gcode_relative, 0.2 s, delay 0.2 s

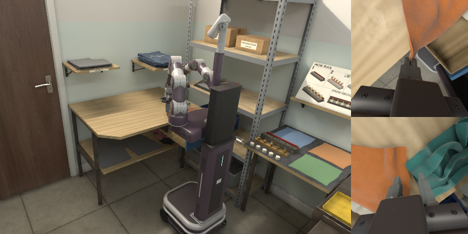R 595 -238 906, 17 0 -99, 85 -50 15, 34. L 393 18 910, 6 0 -100, -82 -57 -5, 3. Base. Camera -1065 1169 1744, 69 -58 -43, -62 -78 6

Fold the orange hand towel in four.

T2 G91 G1 X-11.0 Y0.1 Z-0.7 A0.0 B0.0 C0.0 S0.0
M100 (base) 10.7 -1.0 0.0
